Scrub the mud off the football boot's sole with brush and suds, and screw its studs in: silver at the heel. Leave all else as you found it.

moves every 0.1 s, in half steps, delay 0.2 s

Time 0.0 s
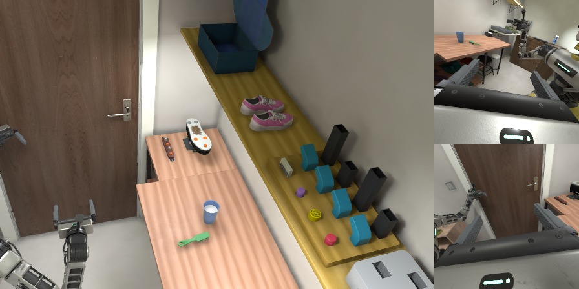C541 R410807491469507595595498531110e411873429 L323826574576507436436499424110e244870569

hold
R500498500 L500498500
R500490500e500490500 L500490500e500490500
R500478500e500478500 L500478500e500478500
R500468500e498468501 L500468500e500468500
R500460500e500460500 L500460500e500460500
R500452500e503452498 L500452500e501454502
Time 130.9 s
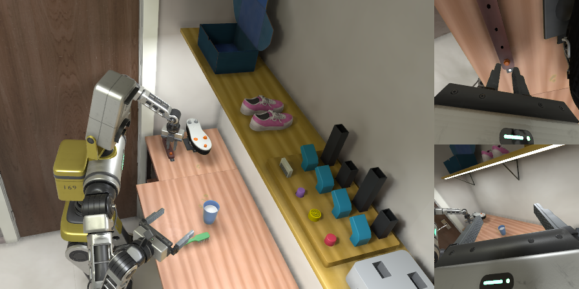C541 R505754443561507579579498439110e454820407 L490875650500600500598500482026e428784655

hold
L502510499
L502524499
L500532500
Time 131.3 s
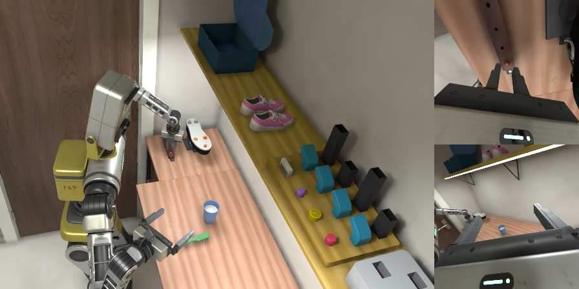C541 R505754443561507579579498439110e454820407 L490876650500600500598500482026e428785655

L500530500
L500522500
L500514500
hold
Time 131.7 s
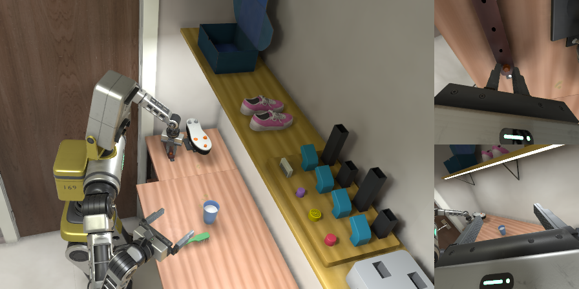C541 R505754443561507579579498439110e454820407 L491882650500600500598500482026e431787654

hold
L498500501500500500475
hold
L500500500
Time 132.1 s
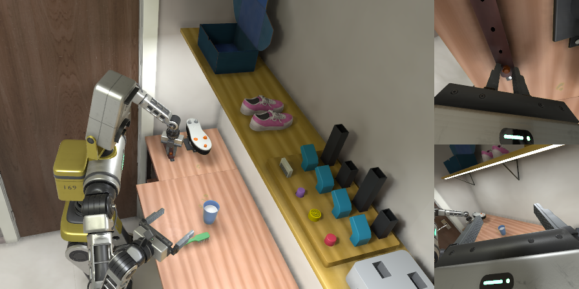C541 R505754443561507579579498439110e454820407 L491883650500600500598500482020e431788654

hold
hold
hold
L500488500
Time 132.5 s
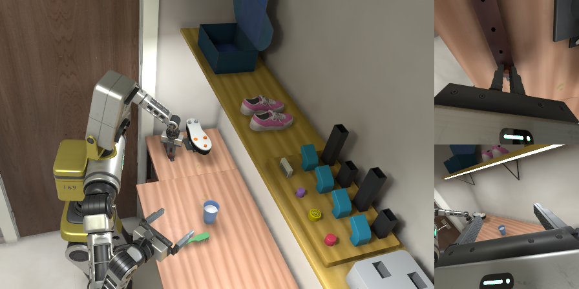C541 R505754443561507579579498439110e454820407 L490883650500600500598500482014e431788654

L500474500
L503454500500496500500
L507438500500486500500
L517420500500464500500
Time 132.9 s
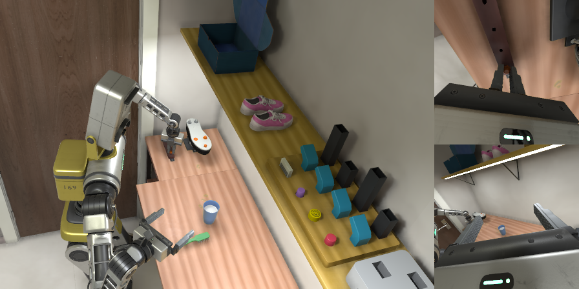C541 R505754443561507579579498439110e454820407 L491878650500600500598500483014e429786654

L528408501500442500500
L536402501500432500500
L538404501498428501500
L553420501498426501500
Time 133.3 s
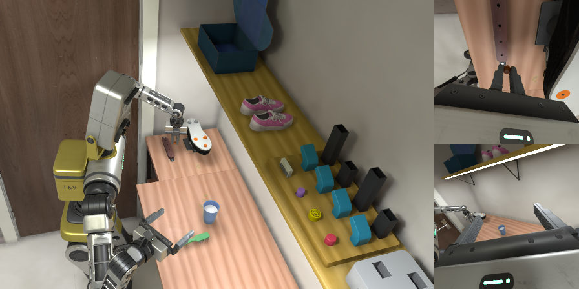C541 R505754443561507579579498438110e454820407 L496858651500600500598500521014e427782655

L568440501500426500500
L584468502501430502500
L587492503500436500500
L567504500502454499500
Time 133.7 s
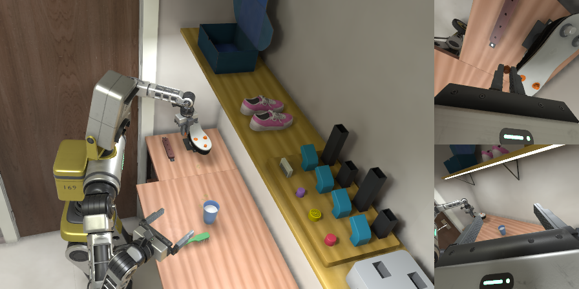C541 R505754443561507579579498438110e454820407 L510845651500600500573501569014e439787654

L540508500502472499500e540508490
L518506501500486500500
hold
hold
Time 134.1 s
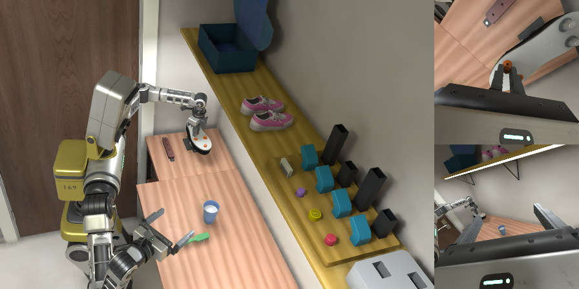C541 R505754443561507579579498439110e454820407 L521846651500600500553500585014e449790651

hold
L500500500
hold
L500508500
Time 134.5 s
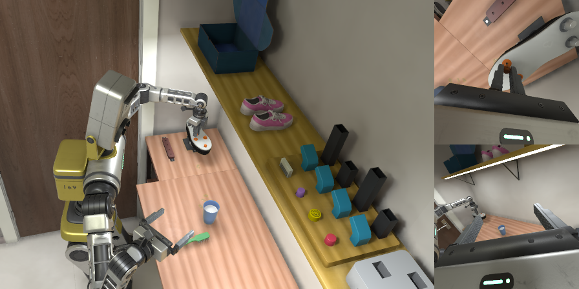C541 R505754443561507579579498439110e454820407 L521846651500600500553500585014e449791651

L500520500
L500526500
L500522500
L500516500502500499500
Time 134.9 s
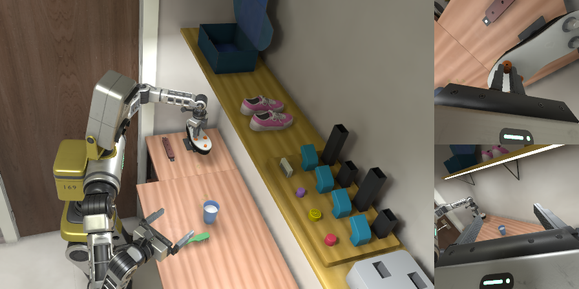C541 R505754443561507579579498439110e454820407 L521849651500600500553501585014e449791651

L500512500
L500508500
hold
hold
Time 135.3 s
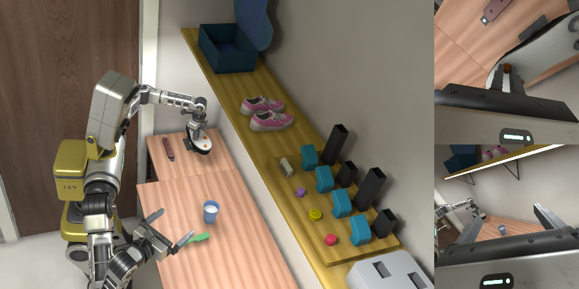C541 R505754443561507579579498439110e454820407 L521852651500600500553500585014e449792651

L500502500500546500500
L500502500500594500500
L500502500500610500500
L500502500500610500500
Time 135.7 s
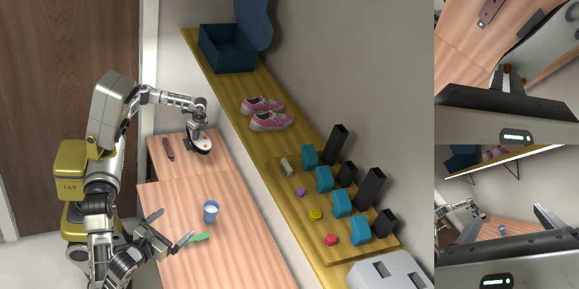C541 R505754443561507579579498439110e454820407 L521852651500600500579500562014e449792651

L500500500500612500500
L500500500500612500500
L500500500500610500500
L500500500500610500500
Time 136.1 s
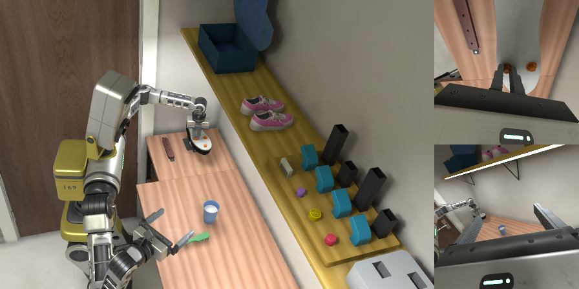C541 R505754443561507579579498439110e454820407 L521852651500600500599500483014e449792651

L502500499500612500500
L503500500500612500500
L503500500500610500500
L502500499500610500500e498492501
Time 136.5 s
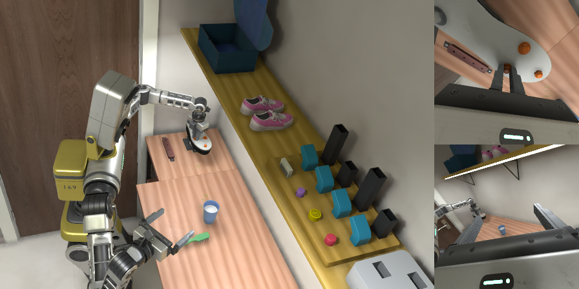C541 R505754443561507579579498439110e454820407 L521852651500600500553500415014e449792651

L502500499500612500500
L502500499500612500500
L502500499500610500500
L502500499500610500500
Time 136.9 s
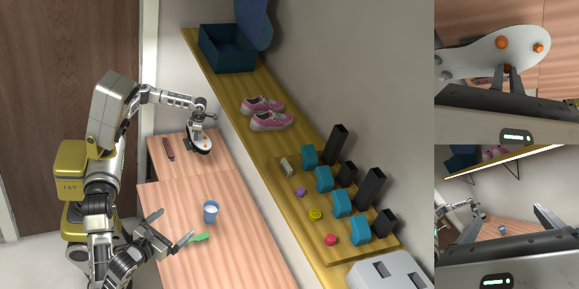C541 R505754443561507579579498439110e454820407 L521852651500600500473500404014e449791651

L502500499500612500500
L502500499500612500500
L502500499500612500500
L502500499500612500500
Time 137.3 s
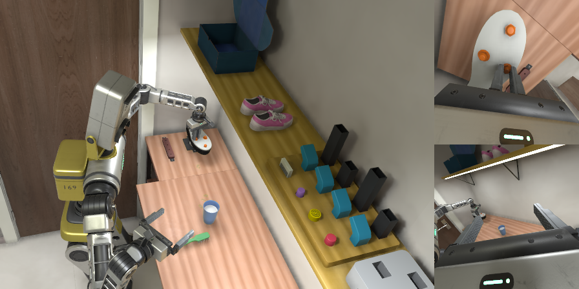C541 R505754443561507579579498439110e454820407 L521852651500600500410500456014e449791651

L502500499500610500500
L500500497500610500500
L500500497500612500500
L500500497500608500500
